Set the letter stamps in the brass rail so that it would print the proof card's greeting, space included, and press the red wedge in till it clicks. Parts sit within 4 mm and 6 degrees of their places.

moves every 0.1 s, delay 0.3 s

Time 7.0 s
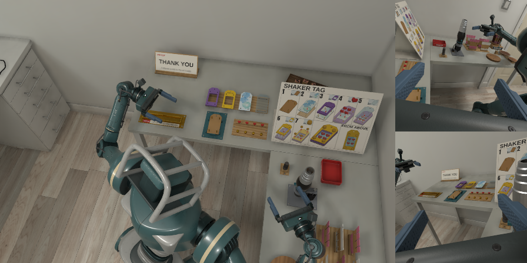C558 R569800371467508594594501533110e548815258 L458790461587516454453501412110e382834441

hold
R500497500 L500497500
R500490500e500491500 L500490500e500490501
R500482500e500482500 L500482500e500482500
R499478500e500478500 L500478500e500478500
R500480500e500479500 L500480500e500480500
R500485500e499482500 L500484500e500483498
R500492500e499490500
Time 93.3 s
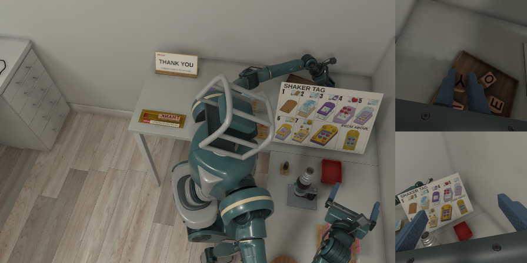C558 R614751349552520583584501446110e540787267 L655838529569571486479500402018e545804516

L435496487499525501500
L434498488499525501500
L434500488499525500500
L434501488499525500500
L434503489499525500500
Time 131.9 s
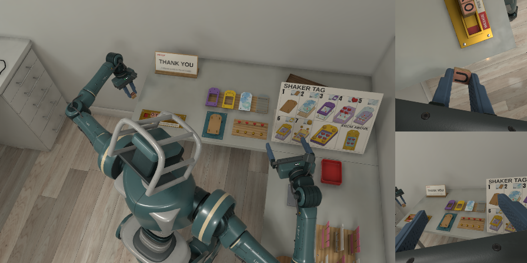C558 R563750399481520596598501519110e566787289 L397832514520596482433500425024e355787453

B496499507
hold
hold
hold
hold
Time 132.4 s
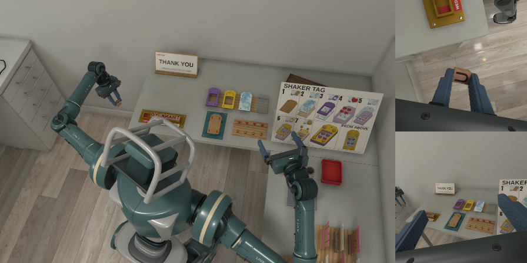C558 R559751402475520595597501525110e568787292 L385832506521596483438500421024e349787445

hold
L515501497500495500500
L531503494500489500500
L545505492500484500500
L553506491500480499500
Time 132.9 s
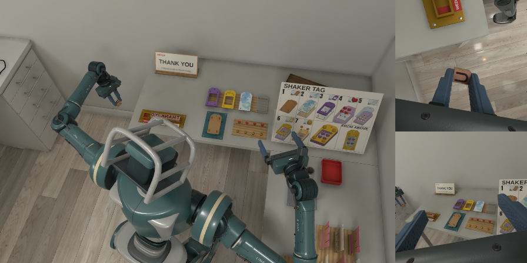C558 R559750402475520595597501525110e568787292 L388832505522596484441500419024e349787445

L556509490500479499500
L552512491500480499500
L538515493500485499500
L524516496500491499500
L511511498
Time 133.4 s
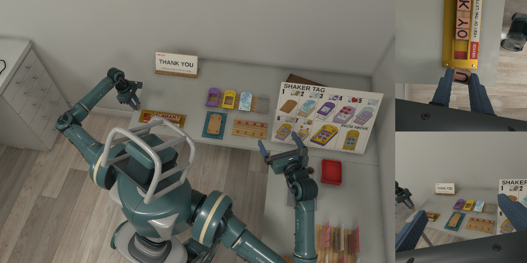C558 R559751402475520595597501525110e568787292 L415836500526596492472500404024e353793448

L503504500500499500500
hold
hold
hold
hold
hold
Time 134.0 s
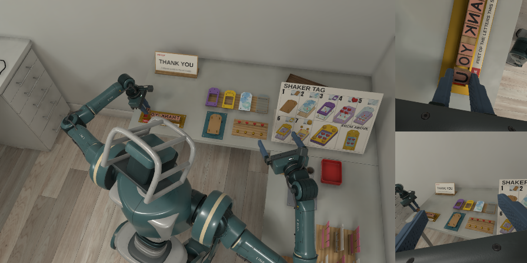C558 R559751402475520595597501525110e568787292 L422841499527596494480500402024e355796449

hold
L500500501
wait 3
L499504498
L499509497
L499514498
L500516499
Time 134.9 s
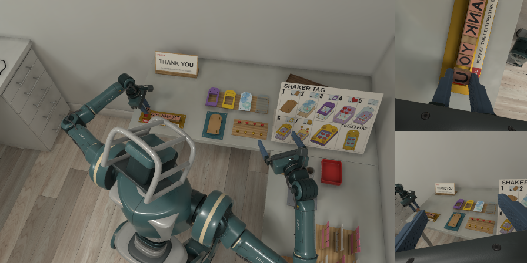C558 R559751402475520595597501525110e568787292 L422842499527596494480500402024e355796449

L503512500
L504507500
L502504499
L501503500
hold
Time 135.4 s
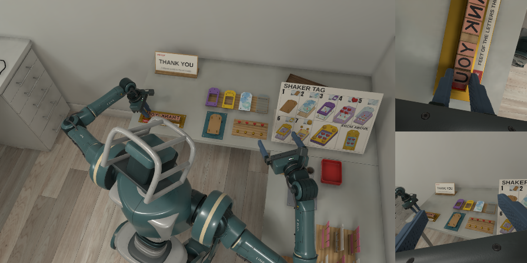C558 R559751402475520595597501525110e568787292 L422848499527596494480500402024e355798448

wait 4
L501499499
hold
L501500500
hold
hold
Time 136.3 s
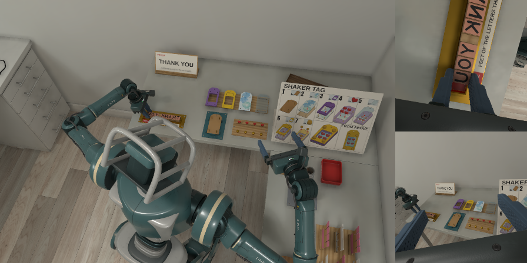C558 R559751402475520595597501525110e568787292 L423849499527596494480500402024e355798448

L501500500500499500510
L501500500500499500508
hold
hold
hold
hold
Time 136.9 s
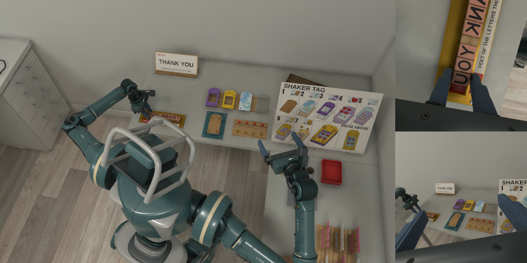C558 R559751402475520595597501525110e568787292 L423849499527596495481500402032e355798448

hold
L499500500
hold
L499500500
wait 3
L500484500
L504470501500500499500
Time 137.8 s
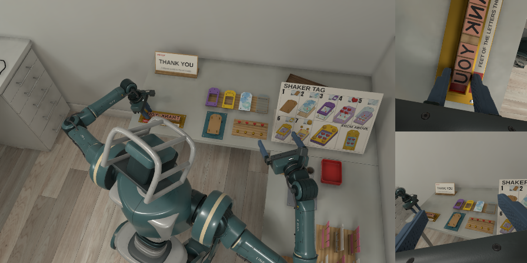C558 R559751402475520595597501525110e568787292 L423849499527596495481500402032e355798448

L522469508500496496500
L541477515499492493504
L554487521499490491500
L560495523499489490500
L562499524500489490500
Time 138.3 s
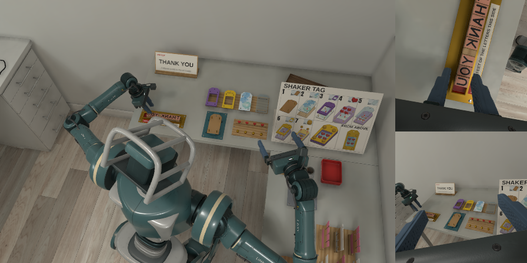C558 R559751402475520595597501525110e568787292 L432837502533594496487500401036e361799453

L563501525501488490500
L563502525501488489500
L563503525502488489503
L562505525502488489500
L561506525503488489500
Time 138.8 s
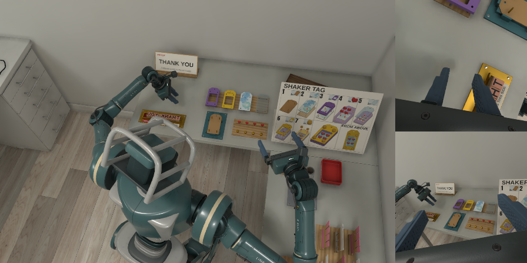C558 R559751402475520595597501525110e568787292 L466836515550586504508499400036e386806462

L560507525503488490500
L558507524504489490500
L548506520504490492500
L535505516503492494500
L518503509
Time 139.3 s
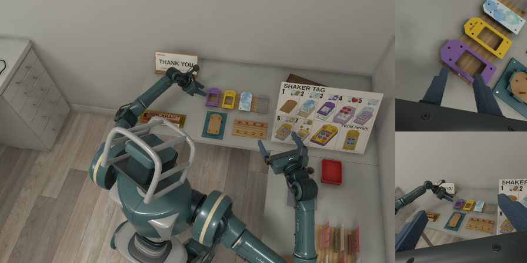C558 R559751402475520595597501525110e568787292 L500839528563575519529499404039e412808465

L505502503
hold
hold
hold
hold
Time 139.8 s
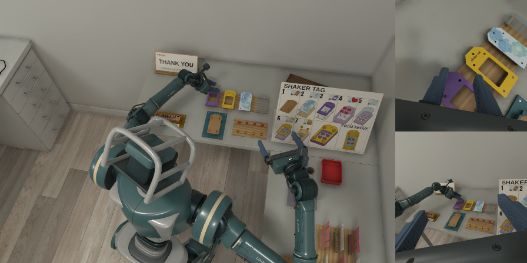C558 R559750402475520595597501525110e568787292 L509840532566571525536500407039e421807464

B503500497
B512498488
B524496476
B535494465
B545491455
B553489446
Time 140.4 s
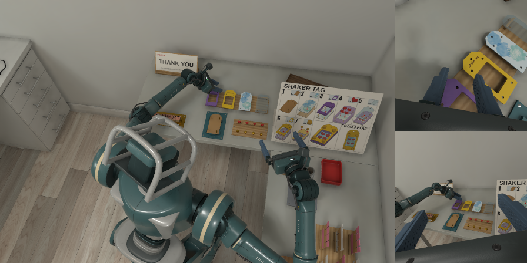C558 R563750401479520596598500521110e569787291 L519840533567571523532500405039e428807469

B559488440
B561488438
B561488438
B559488440
B554489445
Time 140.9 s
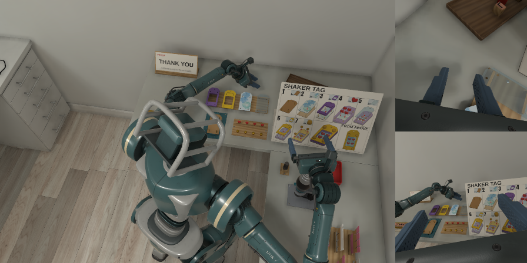C558 R591751399499520598600501501110e573787290 L575840538570571508512500401039e473807493

B547490452
B537493462
B526495473
B514498485
hold
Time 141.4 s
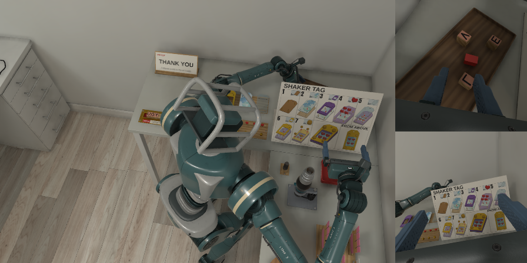C558 R617751391518520596598501481110e578787288 L628840530570571495492500400039e519807506

hold
hold
hold
hold
hold
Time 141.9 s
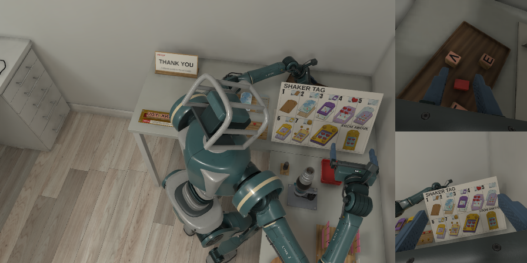C558 R620750390521520596598501479110e578787288 L634840528570571493490500401039e525807507

L499504497500499500494
L498509494
L498510496500499500500
L499508499
L500509500
L500510500
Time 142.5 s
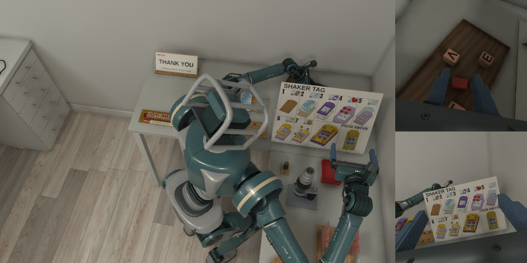C558 R620751390521520596598501479110e578787288 L634843527570571494491500400033e524809507

L500508500
L500505500
hold
hold
L500500500500500500466
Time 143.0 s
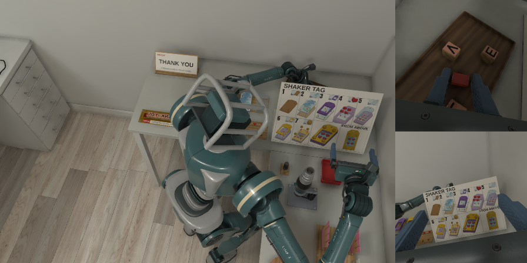C558 R620751390521520596598501479110e578787288 L634847527570571494491500400033e524811506

hold
hold
hold
hold
hold
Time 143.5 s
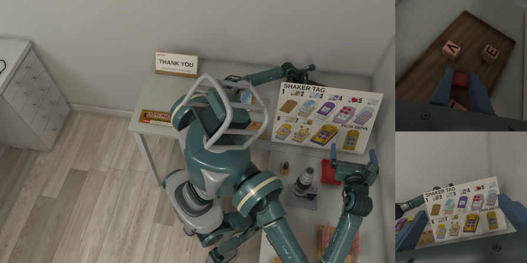C558 R620751390521520596598501479110e578787288 L634848527570571494491500400025e524811506

L500486500
L498472499
L487467497500502500500
L474471494500505500500
L458482490499509500500
L446493487499511500500
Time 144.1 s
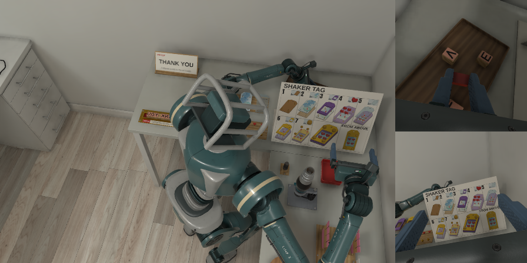C558 R620751390521520596598501479110e578787288 L632838526570571493490500400024e521808510

L442500486500512500500
L441501485500512500500
L441503485499512500500
L440504485499512500500e445501504
L441505485499512500500
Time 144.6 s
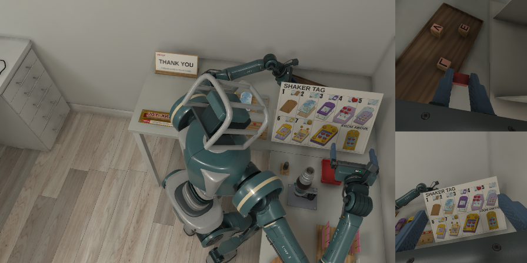C558 R620751390521520596598501479110e578787288 L604833520568571481472501404024e494812519

L441507485500512500500
L442508486500512500500
L445507487499512501500
L455506489499510501500
L467505492500507500500
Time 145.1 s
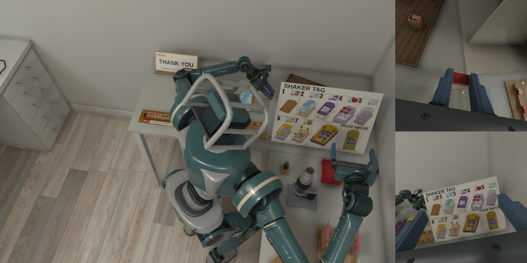C558 R620751390521520596598501479110e578787288 L571836512562571466452501412024e463808520

L482503496
hold
L500500500
L500500500
B499500501
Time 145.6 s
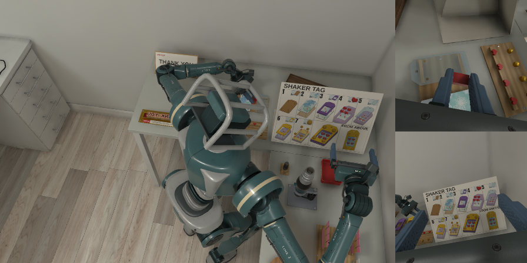C558 R620751390521520596598501479110e578787288 L556838509558571460443500418024e450799519

B495503504
B487508509
B478513516
B470518523
B463522529
B456526534
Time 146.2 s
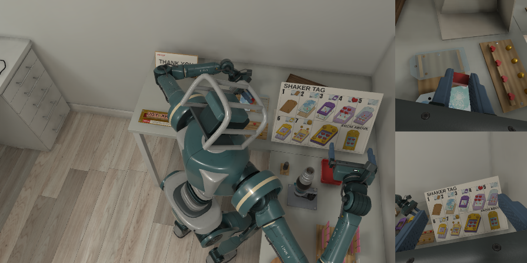C558 R616751392519520596598501480110e575787289 L550838509559571461444500417024e441799518

B451529537
B446531540
B444532543
B443533544
B443533544
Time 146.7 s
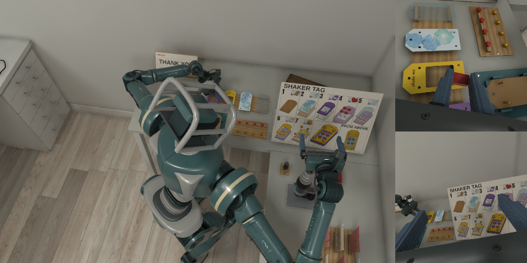C558 R589751404507520598600501493110e560787297 L509838512563571469455500411024e396799506

B445532542
B448530539
B453527536
B459524532
B465520527
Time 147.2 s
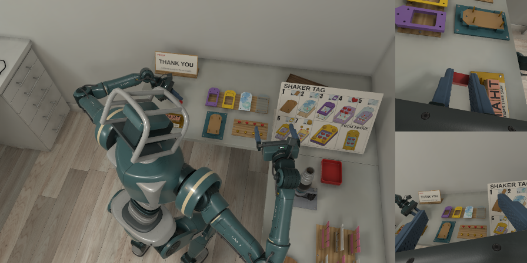C558 R550750414491520598600500509110e540787304 L453838507568571480471500404024e345799483

B473516520
B482511514
B491506508
hold
hold
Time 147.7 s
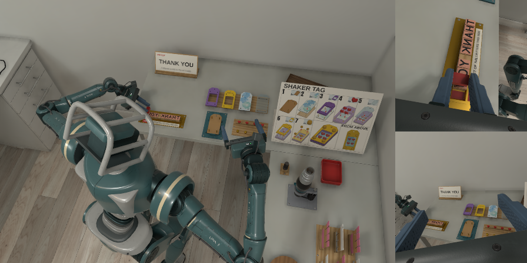C558 R526750416481520596598500520110e528787306 L420838499570571487481501402024e317799466

hold
hold
hold
L502507502
L503514503500501500500
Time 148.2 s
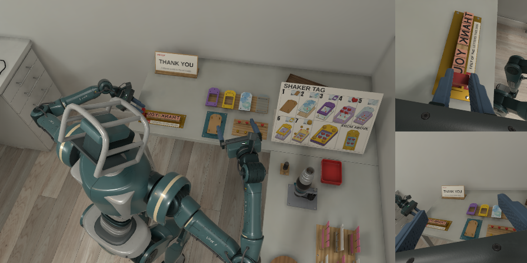C558 R524751417480520596598501521110e528787306 L417838499569571487482500402024e316799465

L503516502
L502513501
L501511500
L500511500
L500510500
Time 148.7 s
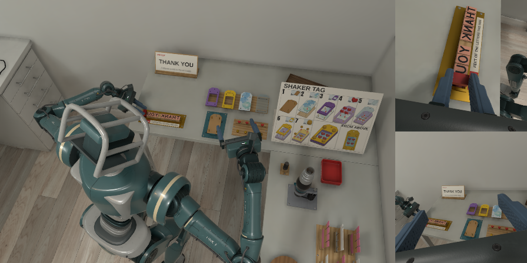C558 R524751417480520596598501521110e528787306 L419844500569571486481500402024e318803465

L500507500
L500506500
hold
hold
L500509500
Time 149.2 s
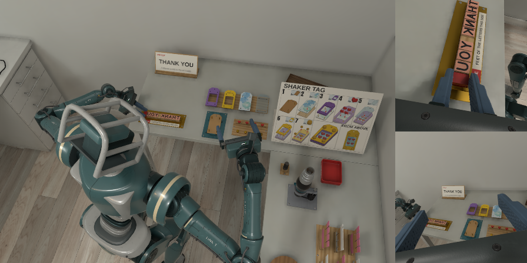C558 R524750417480520596598500521110e528787306 L418847500570570487481501402024e318805465

L500512500
L500516500
L500520500
L501521500
L500520500
hold
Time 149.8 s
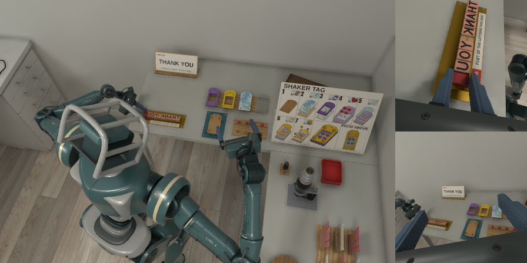C558 R524750416480520596598500521110e528787306 L418848500571569487480501402025e318805464

hold
L500511500
L500504500
L500500500
L500498500
L500497500
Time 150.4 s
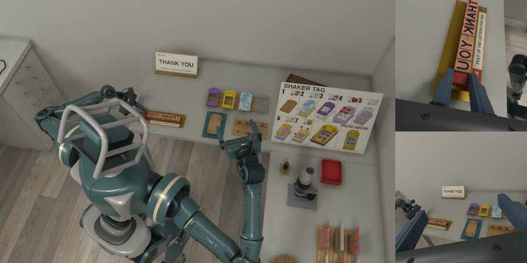C558 R524751416480520596598501521110e528787306 L419848500571569487480501402024e318805465

hold
hold
L500498500500500500510
L500499500500500500511
L500500500
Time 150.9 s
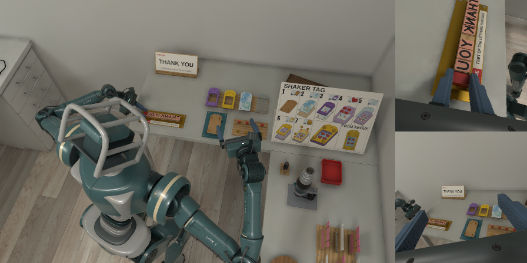C558 R524750417480520596598501521110e528787306 L419848500569571487481500402024e318805465

hold
hold
hold
hold
hold
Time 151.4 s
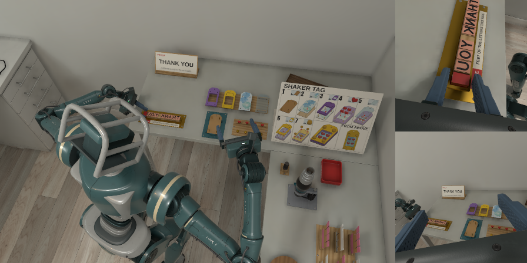C558 R524750417480520596598501521110e528787306 L419848500569571487481500402035e318805465

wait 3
L501485500500500500507
L500469503500500500526
L498461513
L497459524500500500536
L496460532
L496464534500500500526
L497474526
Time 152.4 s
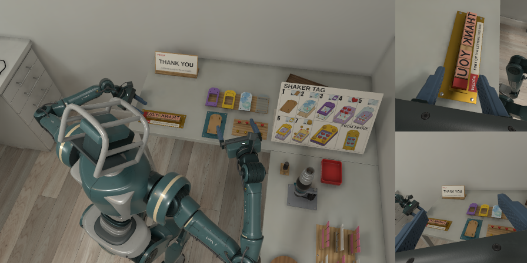C558 R524750417480520596598501521110e528787306 L418834504569571487481501402060e320801468

L499484517
L500493508
L500498502
hold
hold
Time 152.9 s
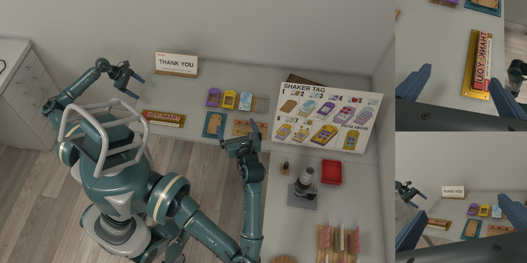C558 R524750417480520596598501521110e528787306 L417819517570571487481500402090e327801474

hold
hold
hold
hold
hold
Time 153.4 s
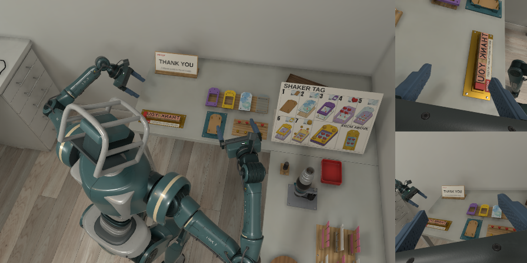C558 R524751417480520596598501521110e528787306 L417819517569571487481501402090e327801474

hold
hold
hold
hold
hold
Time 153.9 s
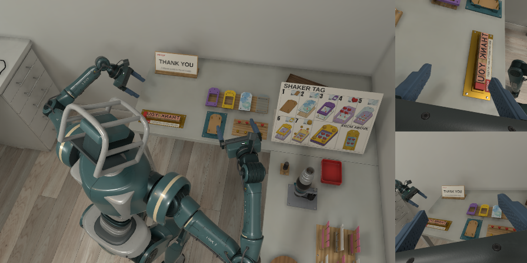C558 R524751417480520596598501521110e528787306 L417819517569571487481501402090e327801474

done
